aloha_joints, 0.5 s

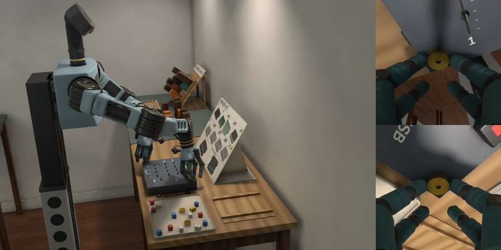R joints 72 37 -101 95 -118 75 -155, 478 -171 63, 13 -15 -98, 75 66 0, 23, tips 18 -19 131, 19 20 131, -19 19 131, -19 -20 131. L joints 38 30 -75 114 54 -101 142, 285 75 62, -19 8 -98, -42 -91 1, 23, tips 18 20 131, 19 -20 132, -19 -19 131, -19 19 131. Torso joints 831. Base. Camera 181 -1826 902, 16 93 -34, 98 -18 -4
[0.660, 0.519, -1.304, 1.987, 0.934, -1.769, 2.483, 0.20, 0.018, 0.020, 0.131, 0.019, -0.020, 0.132, -0.019, -0.019, 0.131, -0.019, 0.019, 0.131, 1.256, 0.639, -1.760, 1.654, -2.062, 1.303, -2.708, 0.20, 0.018, -0.019, 0.131, 0.019, 0.020, 0.131, -0.019, 0.019, 0.131, -0.019, -0.020, 0.131, 0.831, 0.000, 0.000, 0.000]

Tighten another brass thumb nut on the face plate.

[0.623, 0.523, -1.269, 1.991, 0.922, -1.762, 2.633, 0.04, 0.018, 0.010, 0.128, 0.019, -0.003, 0.125, -0.019, -0.004, 0.126, -0.019, 0.004, 0.126, 1.267, 0.651, -1.780, 1.668, -2.070, 1.258, -2.873, 0.04, 0.018, -0.010, 0.127, 0.019, 0.003, 0.126, -0.019, 0.004, 0.126, -0.019, -0.004, 0.126, 0.831, 0.000, 0.000, 0.000]
